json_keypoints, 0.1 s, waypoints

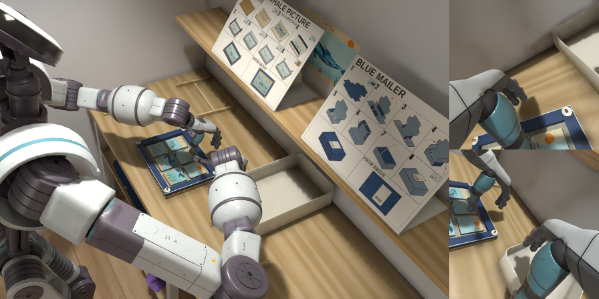R 616 -52 135, 0 1 -100, 82 58 0, 110, tips 22 -7 153, 34 123 155, 9 123 155. L 641 186 93, 0 -1 -100, -98 -17 0, 88, tips 22 -3 155, 34 -110 155, 9 -111 154. Base. Camera -26 -972 1342, 40 61 -68, 86 -51 5
{"right": {"points": [616.7, -53.2, 255.1, 563.4, -89.7, 135.0, 669.4, -15.1, 135.2], "thumb": [21.7, -6.9, 153.3], "index": [33.6, 123.3, 154.7], "middle": [8.8, 122.9, 154.6]}, "left": {"points": [641.7, 187.0, 212.6, 588.4, 176.9, 92.9, 694.3, 195.7, 92.4], "thumb": [21.6, -2.8, 154.6], "index": [33.8, -110.4, 154.9], "middle": [9.1, -111.1, 154.5]}, "base": [0.0, 0.0, 0.000]}

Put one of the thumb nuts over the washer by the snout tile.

{"right": {"points": [616.0, -53.0, 254.4, 563.7, -90.1, 134.0, 668.6, -14.1, 134.8], "thumb": [21.5, -6.9, 153.3], "index": [33.5, 122.8, 154.3], "middle": [9.7, 122.1, 155.4]}, "left": {"points": [638.2, 221.9, 217.0, 587.8, 208.2, 97.3, 687.4, 234.7, 96.7], "thumb": [21.5, -2.0, 153.2], "index": [33.8, -103.0, 154.8], "middle": [9.1, -103.6, 154.5]}, "base": [0.1, 0.2, -0.001]}
